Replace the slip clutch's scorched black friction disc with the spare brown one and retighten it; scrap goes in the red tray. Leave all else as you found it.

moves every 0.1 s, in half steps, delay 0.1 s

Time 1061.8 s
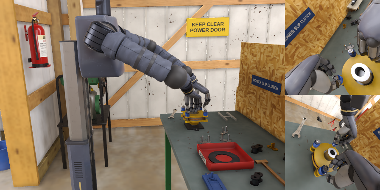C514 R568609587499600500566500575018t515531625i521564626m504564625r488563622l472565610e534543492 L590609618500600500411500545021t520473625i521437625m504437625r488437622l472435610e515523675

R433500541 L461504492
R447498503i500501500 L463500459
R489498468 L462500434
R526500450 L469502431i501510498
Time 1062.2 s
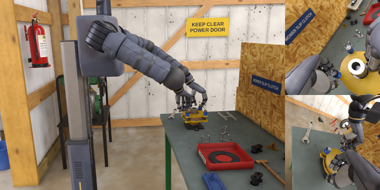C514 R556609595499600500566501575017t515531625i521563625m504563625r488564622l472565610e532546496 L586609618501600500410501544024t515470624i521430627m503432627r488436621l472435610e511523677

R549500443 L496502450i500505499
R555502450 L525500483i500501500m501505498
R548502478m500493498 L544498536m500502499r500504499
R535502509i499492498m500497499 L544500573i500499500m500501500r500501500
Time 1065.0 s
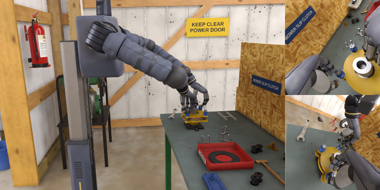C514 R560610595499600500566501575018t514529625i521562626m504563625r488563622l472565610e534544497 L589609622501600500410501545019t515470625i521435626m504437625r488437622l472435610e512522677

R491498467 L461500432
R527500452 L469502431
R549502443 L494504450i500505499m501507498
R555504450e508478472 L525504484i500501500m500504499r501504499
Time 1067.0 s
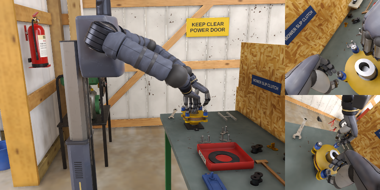C514 R565610591499600500566501575020t511527625i521563625m504563625r488563622l472565610e534543495 L590609622501600500411500545017t515469624i521437625m504437625r487436622l472435610e514522676

R446498505 L463500461
R490500471e502494471 L463502438
R527500452 L470502433i501510498m500501500
R549500443 L493504448i500507498m502507498
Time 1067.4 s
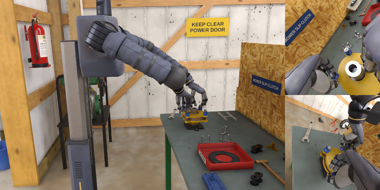C514 R557609593499600501566500576017t515531625i521563625m504563625r488567623l472565610e533545495 L584609615502600500410502544022t515469624i521435626m503429627r487435622l472435610e511524677

R553504448 L525504484i500501500m501506498r501503500
R546506478 L547504537m500501499r501502500
R535506511i498492499m500497499 L546502574r500501500e507470505
R486500550i499494499 L515500564
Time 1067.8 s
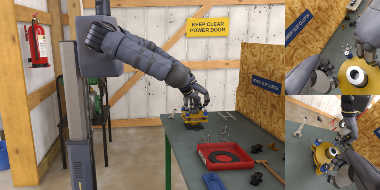C514 R567610586499600500566500575018t515531625i521565626m504563626r488563622l472565610e534542491 L590610616500600500411500545018t518471624i521437625m504437625r488436622l472435610e514525674

R444498563i500499500 L487498537m500500501
R432498539 L467500489
R447496501e494508493 L466498456
R489500468e502494471 L466500434
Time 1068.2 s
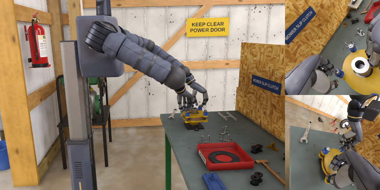C514 R557610595499600500566501575017t515530625i521563626m504563625r488563622l472565610e533545498 L588609621501600500410501544020t515469624i521431627m504437626r487437622l472435610e512522677

R529500451 L469500431i500508498
R550502445 L493502457
R555508450 L523504493i500501500m500503499
R552510475 L543502542i500499500m500501499
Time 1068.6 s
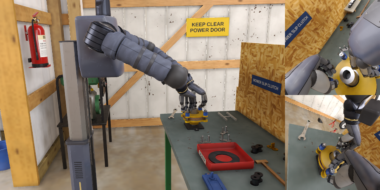C514 R562608588500600501565499576020t515531625i522565626m504567626r488564622l472565610e534543492 L584609611501600500410501545017t515469624i521438625m504437626r487436622l472435610e513526675

R535512509 L544502573
R487510546 L519500561i500499500
R442500563 L488498531m500499500
R431496541e493512524 L467498487t500499500
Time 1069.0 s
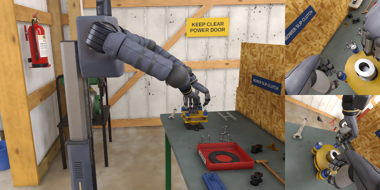C514 R566610590499600500566501575018t513530625i521563626m504563625r488563622l472565610e534543495 L591610622500600500410500545018t515470624i521437625m504437625r487437622l472435610e514523676

R452496504 L464498454
R496498472 L465500432
R531502455 L472502434i500509498
R554502446 L492504453i500504499e517508484
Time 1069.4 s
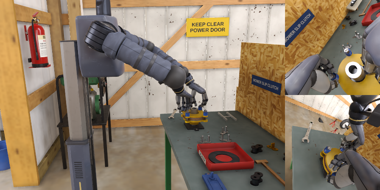C514 R557609594499600501566500575017t515531625i521563626m504563625r488564622l472565610e533545496 L586609617502600500410502544022t515469624i521434626m502430627r487437622l472435610e512525676

R553506450m500499500 L521504492i500501500m501503499e521496485
R549508471m499495499 L543502542m500501500e515482495
R531510502 L546502572
R483504544 L530498555
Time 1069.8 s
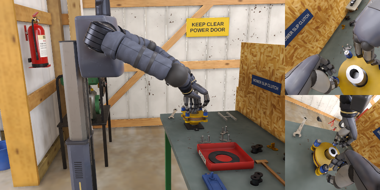C514 R567609586500600500566500575018t515531625i521565626m504563626r488563622l472565610e535542491 L588609614501600500411501545017t515469624i521437625m504437625r487437622l472435610e515524674

R442498563 L514498530t495496499
R433496543 Lt499498500
R454498505e497504496
R496500472e503492477 L499498496
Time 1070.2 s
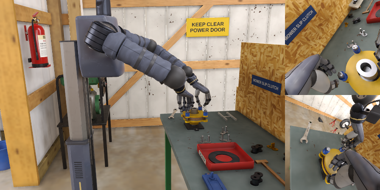C514 R557609596499600500566501575018t515530625i521563626m504563626r488563622l472565610e533545498 L592610622501600499411501545017t515469624i521437625m504437625r487437622l472435610e515522675

R534500456
R554504448 L502500498
R555508452
R549508471m500495498
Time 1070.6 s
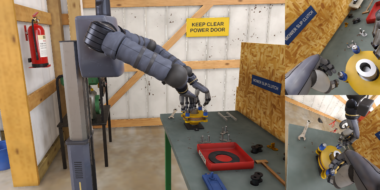C514 R561608590500600501565499576020t515531625i521563626m504568627r488564622l472565610e534543493 L592609622501600500410501545017t515469625i521437625m504437625r487437622l472435610e515522675

R529506502
R478498543
R439498560
R435498542e493514524
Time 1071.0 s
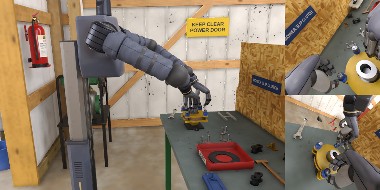C514 R564610591499600500566501575020t513528625i521563626m504563625r488563622l472565610e535542495 L592609621500600500411501545017t515469625i521437625m504437625r487437622l472435610e515522675

R457498507
R495500475
R530502457
R554502448
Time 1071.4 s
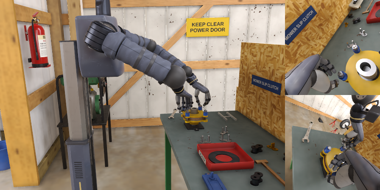C514 R557609593500600501566500575017t515531625i521563626m504563625r488566622l472565610e533544496 L592609622501600500410501545017t515469625i521437625m504437625r487437622l472435610e515522675

R555506452m500499500
R549508471
R534508497
R515500511
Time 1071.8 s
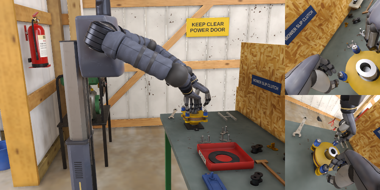C514 R567610586499600500566500575018t515531625i521564626m504563625r488563622l472565610e535542491 L592609622501600500411501545017t515469625i521437625m504437625r487437622l472435610e515522675

hold
R498498502
hold
R500496500 L500496498t500504500i500496500m500496500r500496500l500496500
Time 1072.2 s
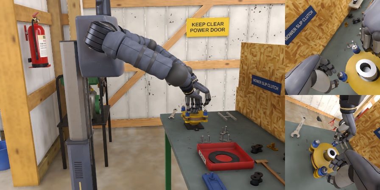C514 R569609588499600500566500575017t515531625i521563626m504563625r488563622l472565610e535541493 L592609622501600500411501545017t515469625i521437625m504437625r487437622l472435610e515522675

R500478498e510482498 L500474500502502500500
R503462495500498500500 L495452503506506499500t500504500i500496500
R512468471505490497500 L478444511511514496500
R523486442511480494500 L459446521517520492500
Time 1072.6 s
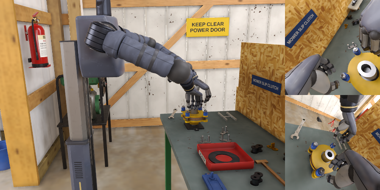C514 R569604587500600501565500576017t515531625i521563626m504563625r488563622l472565610e536538492 L591603622502600503412500548025t515473625i521433625m504433625r487433622l472431610e514519676

R531504422513474493500 L452454522521526492500
R531516416515472493500 L453462520523528491500
R531518424513474493500 L461472518521526492500
R529516435511478494500 L467478519519522492500
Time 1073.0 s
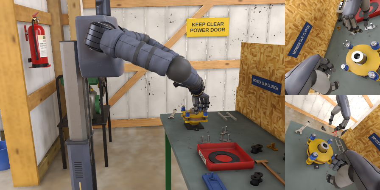C514 R575605573504599510551490585017t515531625i521563626m504563625r488563622l472565610e535534476 L583594627509598516421498562026t515474625i521433625m504433625r487433622l472431610e505513684

R525514446511482494500e491488465 L470482521519522494500
R521510455509486494500e481514469 L468484523521526494500
R514508469505490497500e481522479 L466488523523526491500
R505504485 L465494526523526491500
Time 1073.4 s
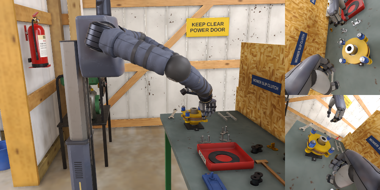C514 R581608560507598519537480591017t515531625i521563626m504563625r488563622l472565610e533532468 L575589633521593529435491576026t515474625i521433625m504433625r487433622l472431610e498510687

L467498527523528491500
L472502530523528491500
L474506530523526491500
L473508528523526491500
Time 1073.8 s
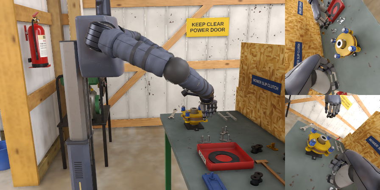C514 R582608559507598519536480591017t515531625i521563626m504563625r488563622l472565610e531534467 L569588640535585539451481585026t515474625i521433625m504433625r487433622l472431610e490508691

L475510526523528491500
L477512525523528491500
L477514525523528491500
L477516529523526491500
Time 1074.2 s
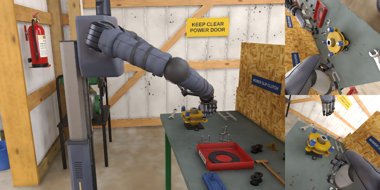C514 R582608559507598519536480591017t515531625i521563626m504563625r488563622l472565610e531534467 L565590645548576544466470589026t515474625i521433625m504433625r487433622l472431610e483508693

L480516531523526491500
L479518529523528491500
L477518529521528492500
L479518529523526491500
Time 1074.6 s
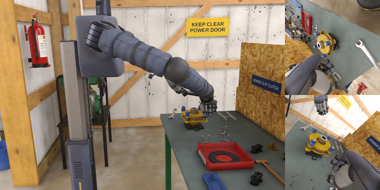C514 R582608559507598519536480591017t515531625i521563626m504563625r488563622l472565610e531534467 L560594652564563544484455588026t515474625i521433625m504433625r487433622l472431610e477508694

L479518529523526491500
L479518529522526489500
L480518531522526489500
L480518531523528491500
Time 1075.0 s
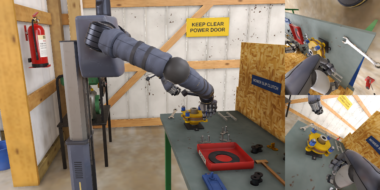C514 R582608559507598519536480591017t515531625i521563626m504563625r488563622l472565610e531534467 L556597658577550540497441581026t515474625i521433625m504433625r487433622l472431610e471507695

L480518533523528491500
L480520531523528491500
L482524532523526491500
L484524532523526491500
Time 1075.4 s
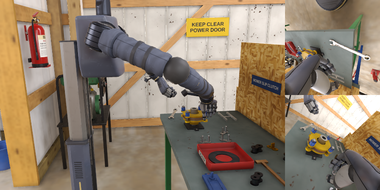C514 R581608559507598519536480591017t515531625i521563626m504563625r488563622l472565610e531534467 L552600664586540531507429570026t515474625i521433625m504433625r487433622l472431610e467507695

L486524531523526491500
L486526531523528491500
L488528531523528491500
L490530531523526491500
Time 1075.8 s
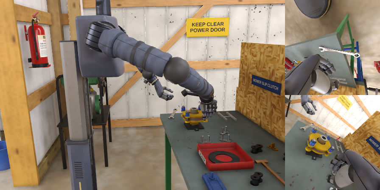C514 R582608559507598519536480591017t515531625i521563626m504563625r488563622l472565610e531534467 L549606672594529517516416553026t515474625i521433625m504433625r487433622l472431610e466507695

L492534532520524490500
L492540532520526490500
L494544530523528491500e529522494
L498546529523528491500e527530492
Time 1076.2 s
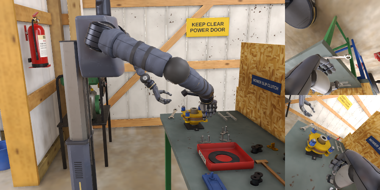C514 R581608559507598519536480591017t515531625i521563626m504563625r488563622l472565610e531534467 L548613677598521504517409538026t515474625i521433625m504433625r487433622l472431610e471509694

L502548530523526491500
L505556532523526491500
L509562533523528491500
L509566533523526491500
